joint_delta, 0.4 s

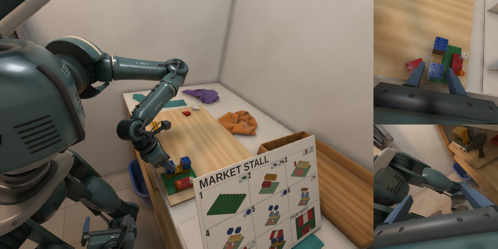R joints 3 37 -43 109 -86 75 -67, 191 -40 781, -48 77 -42, 87 36 -35, 110. L joints 86 27 -113 135 48 -101 -39, 350 134 884, 49 26 -83, 49 -87 1, 49. Torso joints 393. Base. Camera 413 -305 1361, -2 82 -57, 99 8 8

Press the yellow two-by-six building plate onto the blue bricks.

R500500500500500500500500 L525640545534584488531500 B500500500
